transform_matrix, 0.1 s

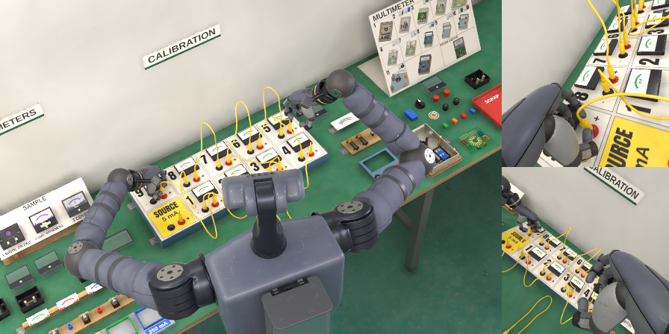R 469 -246 372, -8 20 -98, 93 38 0, 14, tips 17 27 106, 18 67 108, 6 43 74, -10 40 66, -21 39 60. L 636 142 66, -11 -23 -97, -82 57 -4, 8, tips 18 -30 106, 18 -62 108, 7 -44 65, -10 -43 57, -22 -42 51. Base. Camera -811 283 1894, 60 -18 -78, -36 -93 -6
right matrix: -0.370 0.926 -0.078 0.469 0.905 0.379 0.195 -0.246 0.210 0.001 -0.978 0.372; gripper: 0.014; thumb: 0.017 0.027 0.106; index: 0.018 0.067 0.108; middle: 0.006 0.043 0.074; ring: -0.010 0.040 0.066; little: -0.021 0.039 0.060
left matrix: -0.561 -0.820 -0.109 0.636 -0.788 0.570 -0.231 0.142 0.252 -0.043 -0.967 0.066; gripper: 0.008; thumb: 0.018 -0.030 0.106; index: 0.018 -0.062 0.108; middle: 0.007 -0.044 0.065; ring: -0.010 -0.043 0.057; little: -0.022 -0.042 0.051
base: 0.000 0.000 0.000

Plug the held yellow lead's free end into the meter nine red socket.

right matrix: -0.370 0.926 -0.079 0.469 0.905 0.379 0.195 -0.246 0.210 0.001 -0.978 0.371; gripper: 0.013; index: 0.017 0.067 0.107; middle: 0.006 0.044 0.074; little: -0.022 0.040 0.059
left matrix: -0.555 -0.823 -0.118 0.637 -0.795 0.567 -0.216 0.143 0.245 -0.026 -0.969 0.073; thumb: 0.018 -0.031 0.106; middle: 0.007 -0.044 0.071; ring: -0.010 -0.041 0.062; little: -0.022 -0.039 0.056
